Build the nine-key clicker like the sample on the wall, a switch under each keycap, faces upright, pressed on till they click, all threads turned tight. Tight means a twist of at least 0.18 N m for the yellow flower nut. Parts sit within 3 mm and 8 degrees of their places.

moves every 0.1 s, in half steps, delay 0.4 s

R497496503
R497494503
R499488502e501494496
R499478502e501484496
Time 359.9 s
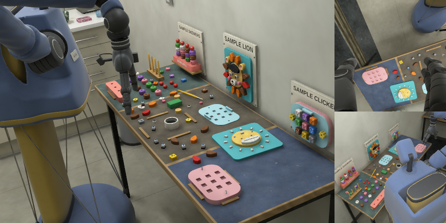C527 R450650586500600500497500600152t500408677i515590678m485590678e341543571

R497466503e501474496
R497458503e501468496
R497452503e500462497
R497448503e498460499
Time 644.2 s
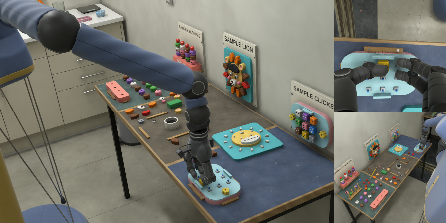C527 R504723560497600507458492591016t500484651i515522660m485522661e413578548

R484462526498500499500t500498500
R469470554497500497500t500510493
R455484587496500499500t500512492e489504494
R447496606496500499500t500509494
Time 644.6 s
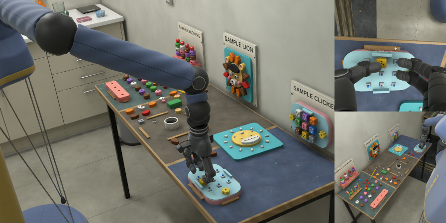C527 R504717561496600509458490590038t500463667i515523661m485524661e409577545

R446500614497500497500t500505497
R446500611497500500500e508504506
R445498612497500500500e518508509
R446498611496500499500e524506515
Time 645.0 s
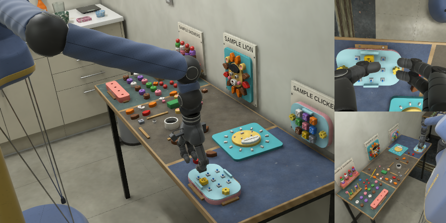C527 R498713571497600506458494591031t500470662i515523660m485524661e405577543

R446496611e533504519
R446496611498500499500e538502523
R445498610e541504528
R445498610e546506532
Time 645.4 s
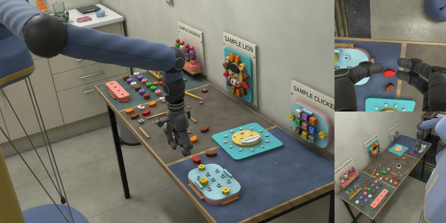C527 R486713596499600502458498591026t500474659i515524660m485524661e405577542

R445498610e549504535
R446498608e554508541
R447496609
R446496608
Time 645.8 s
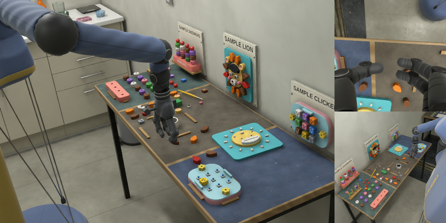C527 R473713623501600499458501591026t500475659i515524660m485524661e414578549

R445496610
R445498610
R445498610502498501500
R446498605
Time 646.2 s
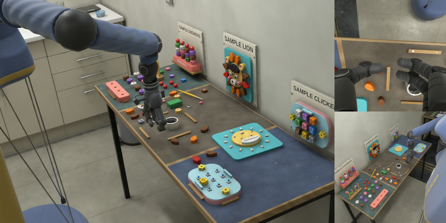C527 R463713645501600499458501591026t500475659i515524661m485524661e424579556

R449496601e567506588
R459500582
R473508555
R483512527
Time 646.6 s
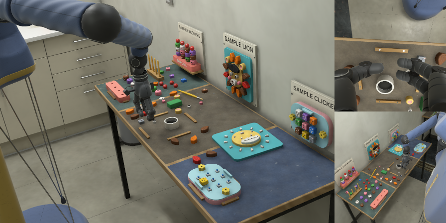C527 R451713669501600500458501591026t500475659i515524661m485524661e441581573

hold
hold
hold
hold
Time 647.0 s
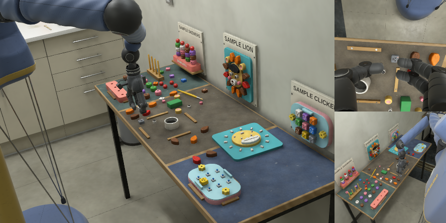C527 R443715688500600500458500591026t500475659i515524661m485524661e454583592

R499518507500502500500
R498540512
R498548509
R501542506500502500500
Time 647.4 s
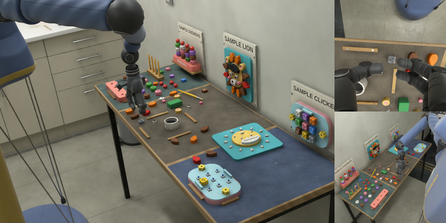C527 R442715688500600500457500591026t500475659i515524661m485524661e454583592

R497532503
R497520500
R497510500
R497506500
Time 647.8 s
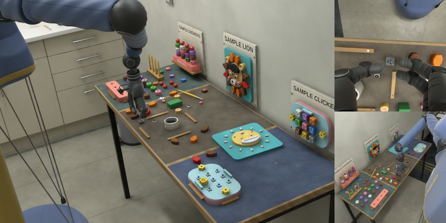C527 R443724690500600500458500591026t500475659i515524661m485524661e457586597

hold
hold
hold
Rt500504500i500494500m500494500
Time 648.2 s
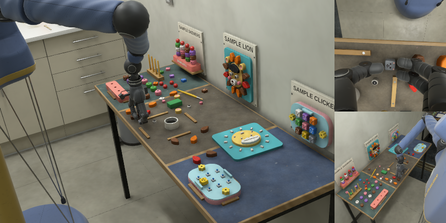C527 R443728690500600500459500591026t500475659i515524661m485524661e457587598

hold
Rt500504500i500494500m500494500
Rt500504499i500494499m500494499
Rt500499499i500499499m500499499
Rt500502498i500497498m500497498
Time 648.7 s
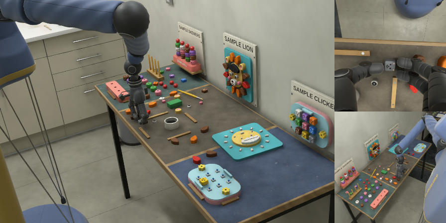C527 R443729690500600500459500591022t500477659i515521661m485521661e457587598

Rt500506496i500495497m500495497
Rt500509495i500493497m500493497
R497492500
R497486500t500510495i500492497m500492497
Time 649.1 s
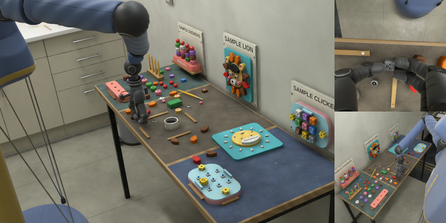C527 R443729690500600500459500591017t500478659i515518661m485518661e457587598

R497474500
R497458500i500492496m500492496
R502446491500502500500e486478476
R509438476500508500500
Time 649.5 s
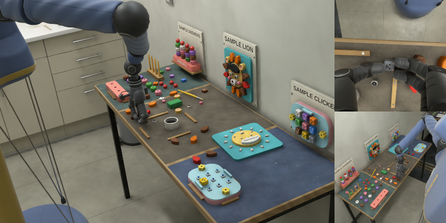C527 R443728690500600500459500591017t500478659i515517660m485517660e457587598

R520446450500516500500
R537468414497526500500
R547484394497534500500
R552492388500536500500
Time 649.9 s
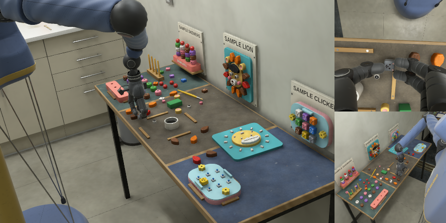C527 R444719689500600500460500592017t500478659i515517661m485517661e454583591

R549498388500536500500
R549498388498536499500
R550498391498534499500e426496432
R551498389498536499500e431500439
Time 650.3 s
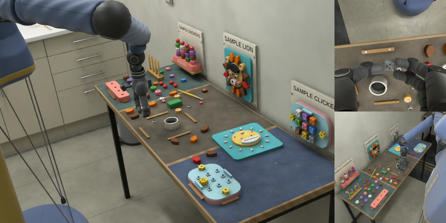C527 R451713673500600500477500597017t500478659i515517661m485517661e443581576

R550496391498536499500e438500450
R549496388498536499500e441498455
R548498390498534499500e451498465
R548498390498534499500e456498469
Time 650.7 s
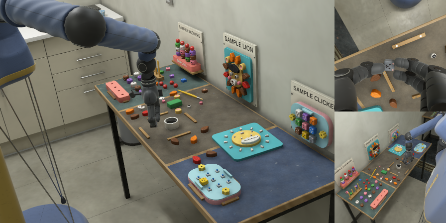C527 R464713645499600500508500600017t500478659i515517661m485517661e422579555

R551496389498536499500e465498477
R549496388498536499500e471500482
R548496390498534499500e477500487
R551496389497534497500e488502493
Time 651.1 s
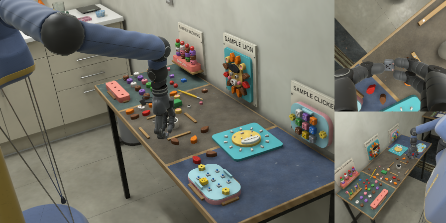C527 R476713620499600500534500594017t500478659i515517661m485517661e410579546

R550498391497536497500e498498499
R551498389498536499500e503502503
R551496389498534499500e508504506
R548494390498534499500e515504510
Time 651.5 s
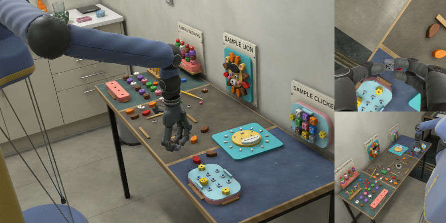C527 R487713595499600501559500581017t500478659i515517661m485517661e404579542

R549490393498534499500e524504515
R546490398497534497500e532502518
R538490418497528497500e533502519
R524492445498518499500e529502518
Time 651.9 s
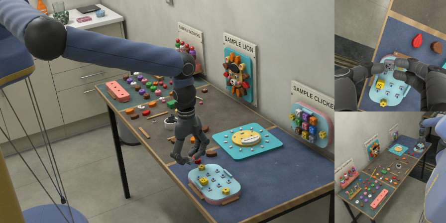C527 R497713573499600501576500565017t500478659i515517661m485517661e404579542

R511494473498508499500e520508514
R503496493e515508510
Re515502510
hold
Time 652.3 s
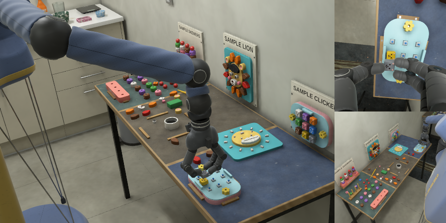C527 R508712549499600501590500543017t500478659i515517661m485517661e409579545

R497496503498500499500
hold
hold
R499510502500498500500
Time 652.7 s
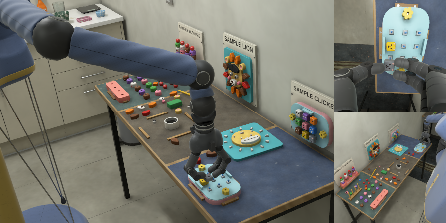C527 R509711547500600501591500541017t500478659i515517661m485517661e409580545

R499524502500496500500
R497530503500496500500
R499528502
R497520500500498500500
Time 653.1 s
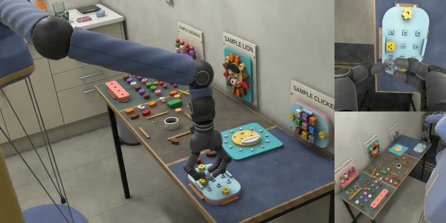C527 R510712547500600500591500541017t500478659i515517661m485517661e409580545

R496512502
R496508502
R496506502
R497504500
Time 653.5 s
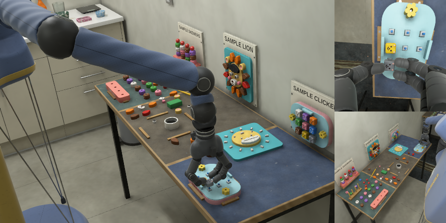C527 R510718548500600500590500543017t500478659i515517661m485517661e412580547

R497504500
hold
hold
Rt500505498i500496498m500496498
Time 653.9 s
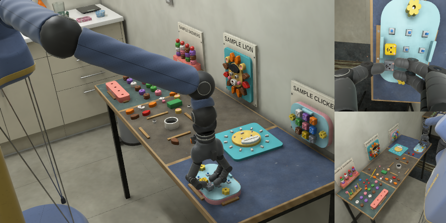C527 R510721548500600500590500544017t500478659i515517661m485517661e413580548

Rt500499500i500499500m500499500
Rt500498500i500501500m500501500
Rt500497500i500503500m500503500
R496496502t500497500
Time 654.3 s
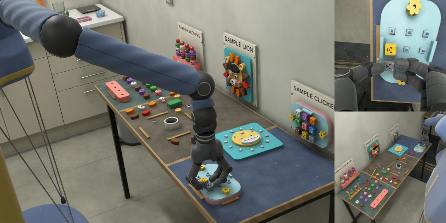C527 R510721548500600500590500544017t500477659i515517660m485517660e414580548

Rm500503500
Rt500501500i500503500m500503500
Rt500502500i500502500m500502500
R497494500t500503500
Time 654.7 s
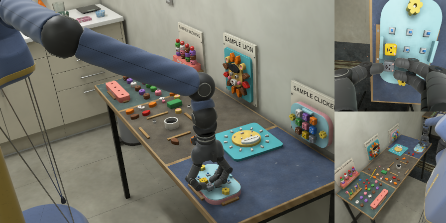C527 R510722548500600500590500544022t500475659i515519660m485519660e414581548

R497492500
R496486502
R496480502
R506480505502500494500
R526488516507500485500
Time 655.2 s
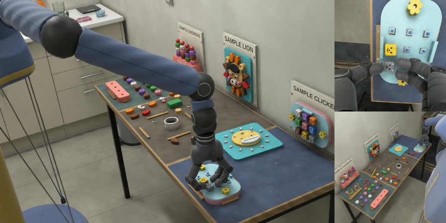C527 R510722547500600500590500544023t500476659i515522660m485522661e413580548

R527496517508500484500
R511504509
R499510502e507512508
R497516500501500498500e515514510
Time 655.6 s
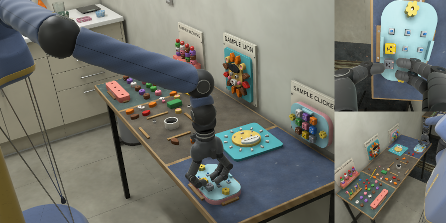C527 R512719548503600501590496544022t500477659i515522660m485522661e410580546

R494524501
R491536498
R494538498t500497504
Rt500494508
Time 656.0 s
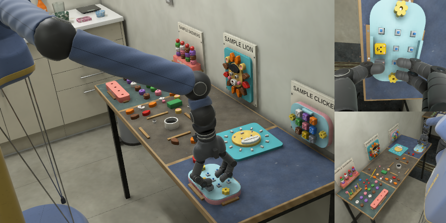C527 R515720550509600504590490543021t500478658i515522660m485522661e409582546

R503528503t500491511
R503528503t500489513
Rt500488514
R503514503t500484515i500502500m500502500
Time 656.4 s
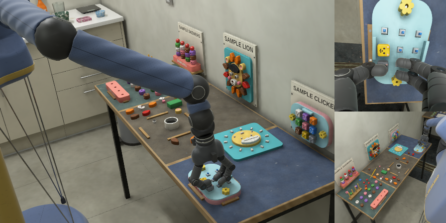C527 R513723549508600504590491543016t500483650i515522660m485522661e412582547

R503492503t500482516
R499476502t500481515
R494466501t500483511
R490460510t500487507
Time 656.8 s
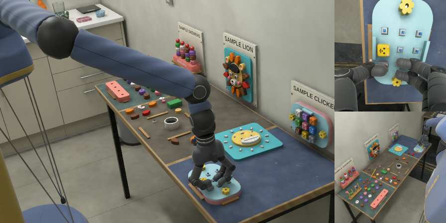C527 R513723549507600504590492543017t500482651i515522660m485522661e412582547

R486460527500498500500t500498500
R482470560497494503500t500509493e503500505
R476486596496492505500t500511492e515506510
R471496618498490506500t500508494
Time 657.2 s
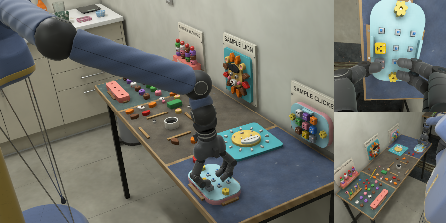C527 R514717550508600504590491543037t500464667i515523661m485524661e407581544

R470498625498488506500t500504497
R470500623498488506500
R469498624498488506500e540504527
R467498620498490506500e543508530
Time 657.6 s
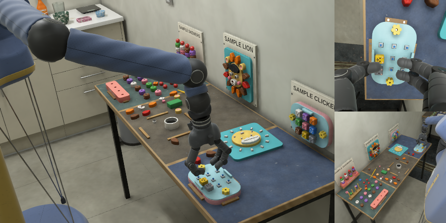C527 R510712565506600503588493548029t500472660i515524661m485524661e407580544

R470496623501490506500
R469498621501488506500
R467498623500488503500
R467498620500488500500
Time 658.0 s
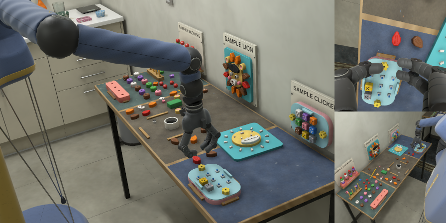C527 R504713589503600500584497555027t500474658i515524661m485524661e412580547

R467496620502488501500
R467496620502490501500
R467496623502490501500
R469496621502488501500
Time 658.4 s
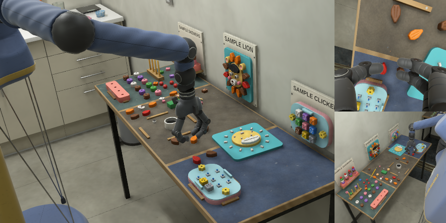C527 R497713620500600499578500563027t500474658i515524661m485524661e424580556

R469498621502488501500
R467498623500488500500
R467496620500488500500e562500576
R467496620502488501500e561494580
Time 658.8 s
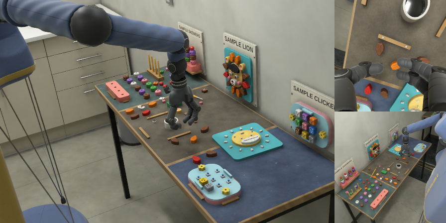C527 R490713646500600499572500569027t500474658i515524661m485524661e437579568

R470496620503490500500
R469496621500488500500
R467496620500488500500
R467496623502488501500e551500603
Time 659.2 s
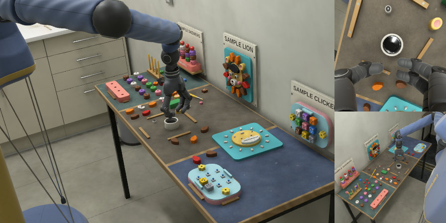C527 R484713673500600499566501575027t500474658i515524661m485524661e450579586

R467498620502488501500e545500603
R467496620500490500500e541502608
R467498620501490498500e536506614
R470498617501488498500e530504609
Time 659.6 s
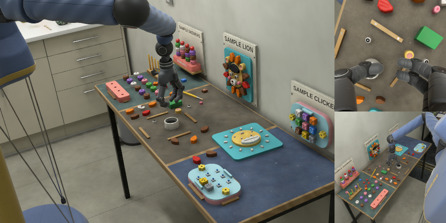C527 R478713697500600499560500580027t500474658i515524661m485524661e460580602

R470496610502488501500
R475500591502492501500
R484506561501496498500
R489508532501496498500
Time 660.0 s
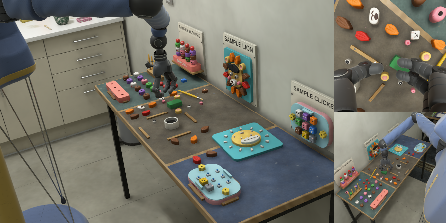C527 R471713724500600499553500585027t500474658i515524661m485524661e469580628

R494504511
R497498500
hold
hold
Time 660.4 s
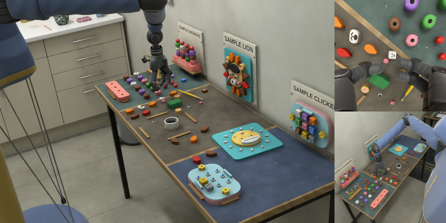C527 R466714745500600499547500588027t500474658i515524661m485524661e473581648

R497518500
R497540500500502500500
R497548497
R496544499
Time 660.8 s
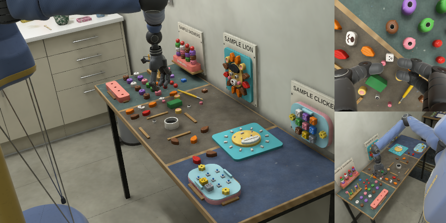C527 R466715745500600500546500589027t500474658i515524661m485524661e473582648

R497532500
R496520499
R496510499e500502503
R497506500
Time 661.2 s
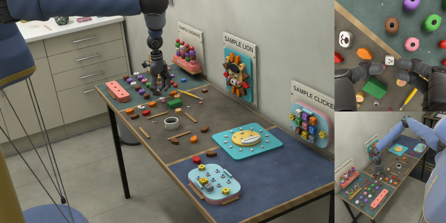C527 R466722745500600500547500588027t500474658i515524661m485524661e473586650

hold
R498498499
hold
hold
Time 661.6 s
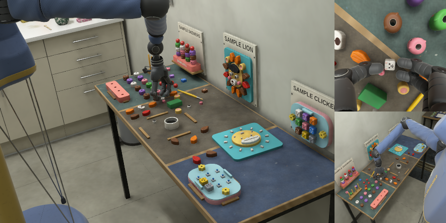C527 R466728745500600500547500588027t500474658i515524661m485524661e473588651

hold
hold
Rt500504500i500494499m500494499
hold
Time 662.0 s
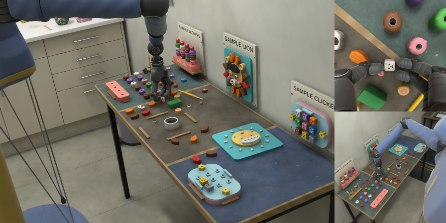C527 R466729745500600500547500588027t500474658i515524661m485524661e473588652

Rt500504500i500495500
Rt500503500i500495500m500495500
Rt500499500i500499500m500495500
Rt500501499i500499499m500499500
Rt500505497i500497498m500498498
Rt500509495i500494497m500495496
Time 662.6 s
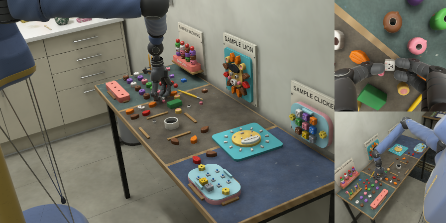C527 R466729745500600500547500588018t500478659i515518660m485519660e473588652

R497494500
R497486500t500510495i500492497m500492497
R497472500
R497458500
